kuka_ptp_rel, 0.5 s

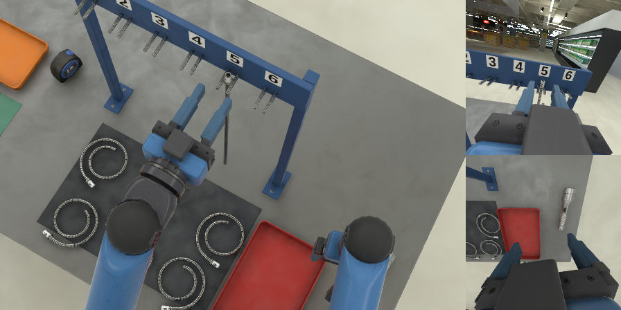R joints -6 24 90 0 -114 6, 564 -167 982, 0 0 -100, 0 -100 0, 94. L joints -7 16 122 6 -49 -4, 671 126 1303, 98 -20 0, -20 -98 0, 36. Torso joints 765. Camera 311 0 2204, 30 7 -95, 31 -95 2

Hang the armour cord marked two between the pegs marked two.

R: PTP_REL {A1 -0.03, A2 -0.13, A3 0.30, A4 -0.01, A5 -0.13, A6 0.02}
L: PTP_REL {A1 -0.76, A2 5.73, A3 -9.03, A4 -0.74, A5 3.39, A6 0.27}
